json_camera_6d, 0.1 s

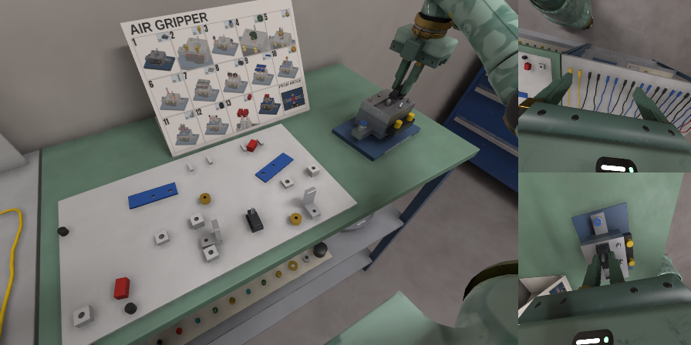R 345 -209 617, -2 65 76, 57 63 -53, 14. L -447 215 70, 0 66 75, -88 36 -32, 110. Base. Head -29 49. Camera 1317, 0 -66 -75
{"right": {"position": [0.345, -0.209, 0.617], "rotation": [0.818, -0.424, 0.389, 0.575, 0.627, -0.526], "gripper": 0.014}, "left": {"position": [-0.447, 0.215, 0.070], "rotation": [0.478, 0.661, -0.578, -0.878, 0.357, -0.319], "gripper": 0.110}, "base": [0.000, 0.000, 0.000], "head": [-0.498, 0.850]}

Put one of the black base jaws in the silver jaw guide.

{"right": {"position": [0.343, -0.205, 0.622], "rotation": [0.818, -0.424, 0.389, 0.575, 0.627, -0.526], "gripper": 0.000}, "left": {"position": [-0.447, 0.215, 0.070], "rotation": [0.478, 0.661, -0.578, -0.878, 0.357, -0.319], "gripper": 0.110}, "base": [0.000, 0.000, 0.000], "head": [-0.498, 0.850]}
